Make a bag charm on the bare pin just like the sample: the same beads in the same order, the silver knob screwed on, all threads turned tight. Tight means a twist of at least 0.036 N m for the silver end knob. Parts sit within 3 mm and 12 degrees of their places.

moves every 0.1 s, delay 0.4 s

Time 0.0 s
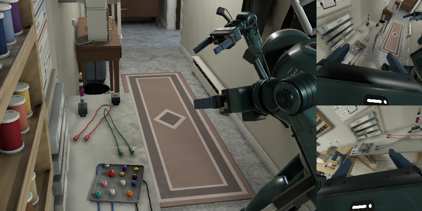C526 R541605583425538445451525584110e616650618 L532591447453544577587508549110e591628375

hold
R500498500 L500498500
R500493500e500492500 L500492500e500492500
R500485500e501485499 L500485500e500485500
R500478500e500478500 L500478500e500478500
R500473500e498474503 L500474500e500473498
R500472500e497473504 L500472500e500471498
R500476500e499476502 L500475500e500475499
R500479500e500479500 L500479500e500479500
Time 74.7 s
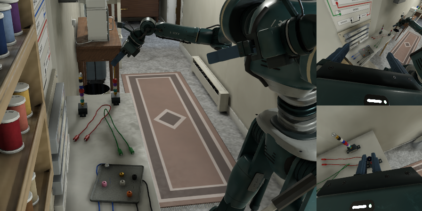C526 R453639641433574503505500600014e564607634 L533561437433544560569508572110e610598384

R500518500500500501511
R500509500
hold
R500500500
hold
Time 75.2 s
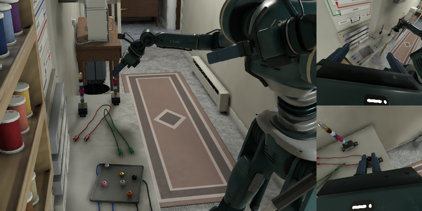C526 R453651641433574503505500600015e565611632 L533561437433544560569508572110e610598384

hold
R505498500
R512495499
R521490494500499500500
R527486487500497500500
R521482471500493500500
R511480456500489500500
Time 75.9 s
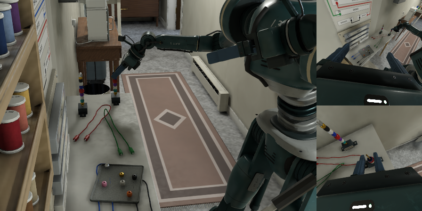C526 R454652641433574503505500600025e566612631 L533561437433544560569508572110e610598384

R505478448500486499500
R504479446499486499500e496491506
R505481446499486500500
R505483445500486500500
R505486444500486500500
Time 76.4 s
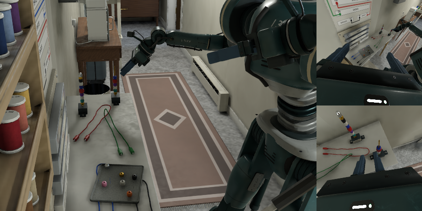C526 R464644630433574497496500600025e575612631 L533561437433544560569508572110e610598384

R505490443499486500500
R506494443499485500500
R506497443500484500500e479489505
R506500443500483500500e474486505
R506502443499484500500e470486503
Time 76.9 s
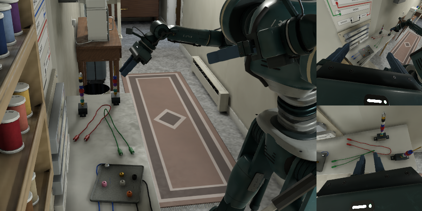C526 R466635602436574481471500596025e572608633 L533561437433544560569508572110e610598384

R506505444499484500500
R506507444499485500500
R506510446499485500500
R506513446499485501500
R506516446499485501500
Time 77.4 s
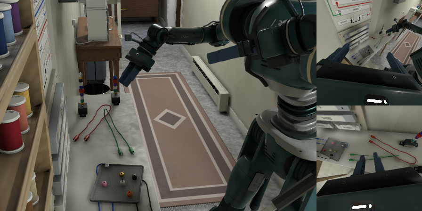C526 R468634572444574464446500584025e559603635 L533561437433544560569508572110e610598385

R506518446499486500500
R505520447500486500500
R505522448500486501500
R506524450499486501500
R506527452499487500500
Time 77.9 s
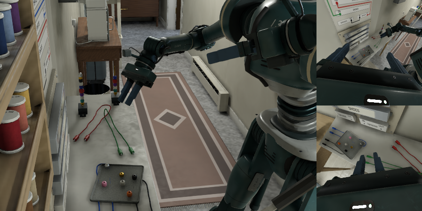C526 R471640543455574449425500566025e544608628 L533561437433544560569508572110e610598384

R506529453500487500500
R505529454500488500500
R505527459500489500500
R504524466500491501500
R503517476499494501500
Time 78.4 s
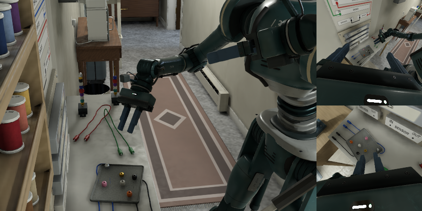C526 R474652516469573440411500546025e534624610 L533561437433544560569508572110e610598384

R502511485499496500500
R500504494
R500501498
hold
hold
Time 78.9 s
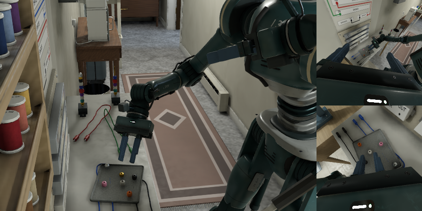C526 R476665496480573435404500529025e530630594 L533561437433544560569508572110e610598384

R499503496
R496507492
R494512486
R492516483
R494517487
R497517494
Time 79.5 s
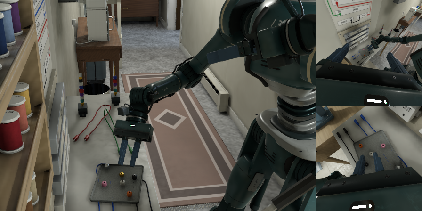C526 R476667494481573434404500527025e529631592 L533561437433544560569508572110e610598385

R499515499
R500512500
R500507500
hold
hold
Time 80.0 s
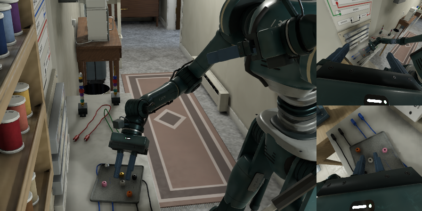C526 R473674488482573434404500527025e528633585 L533561437433544560569508572110e610598384

R500500500500500500495
hold
R500500500500500500495
R500500500500500500495
R500500500500500500495
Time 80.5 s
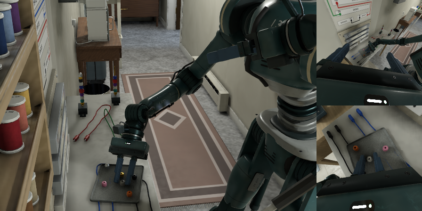C526 R473678488482573434404500527025e529633584 L533561437433544560569508572110e610598384

hold
R500500500500500500495
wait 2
R500494500
R500487501
R499478508500502500500
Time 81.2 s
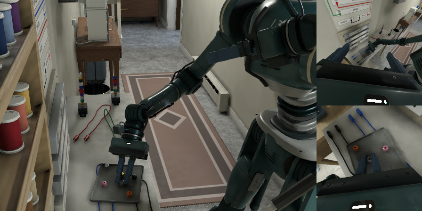C526 R473678488482573434404500527015e529633584 L533561437433544560569508572110e610598385

R498472516500504500500
R497471531500508500500
R496473542500511500500
R495475549500512500500e514491537
R494475549500512500500
R494477550500512500500
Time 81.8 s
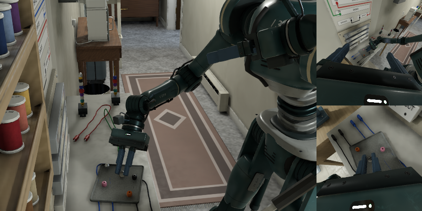C526 R473670491479573435405500530015e528632588 L533561437433544560569508572110e610598384

R495478550500512499500
R495480551500512499500
R494481552501512500500
R494483553500513500500
R494484554500515500500
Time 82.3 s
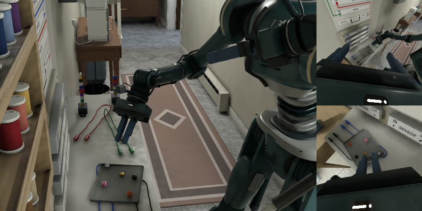C526 R470656515466573441413500550015e535626607 L533561437433543560569508572110e610598384

R494487554500515500500
R494488555500515500500e522468527
R494489555500515500500e523471522
R494489554501514500500e525478517
R493491555501514500500e527490510
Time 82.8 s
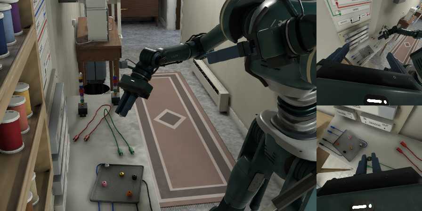C526 R468646543453573450427500569015e544612626 L533561437433543560569508572110e610598384

R494492556500514500500
R494493558500514500500
R494494558501514500500
R494495558501514500500
R494496558500515500500
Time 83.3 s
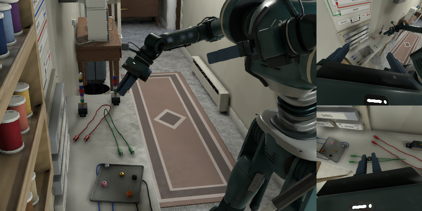C526 R465640572442573464447500585015e557599637 L533561437433543560569508572110e610598385

R494496558500515500500
R495497558501516499500e509502499
R495497558501516500500e506500500
R495497558500515500500
R496498553500513500500
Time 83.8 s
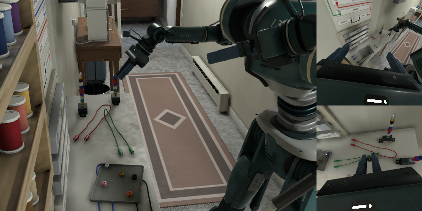C526 R463636602435573479470500595015e570603636 L533561437433544560569508572110e610598385

R496498545501511500500
R497499532501509500500
R498500519500506500500
R499500509
hold
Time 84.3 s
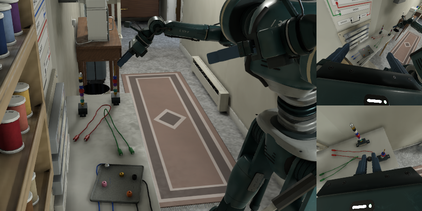C526 R461634631432573497496500600015e572604636 L533561437433544560569508572110e610598384

hold
hold
R495501500
R490502501
R485504501
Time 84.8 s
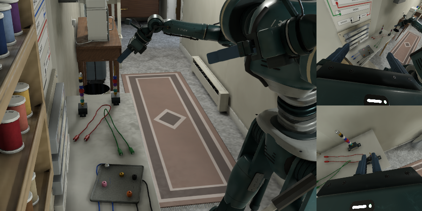C526 R460634641432573503505500600015e572604636 L533561437433544560569508572110e610598384

R485506501
R489507501
R496508501
R499510500
R500512500
R500517500
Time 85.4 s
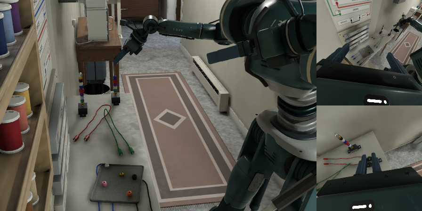C526 R455636641432573503505500600015e567602637 L533561437433544560569508572110e610598384

R500522500
R501521500e501502499
R500515499500500500510
R500507499
R500502500
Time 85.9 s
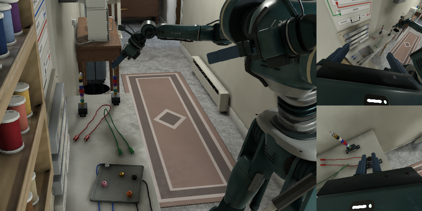C526 R453642641432573503505500600015e566603636 L533561437433544560569508572110e610598384

hold
hold
hold
Re500506497
Re500517491
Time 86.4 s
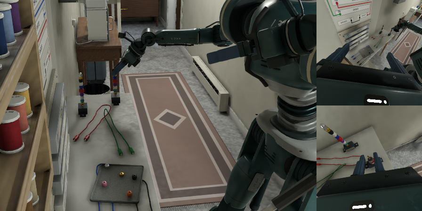C526 R453649641432573503505500600025e566604636 L533561437433544560569508572110e610598384

Re499524486
R499500500e498526484
R499500501501500500500e497524484
Re498515489
R500499500
hold
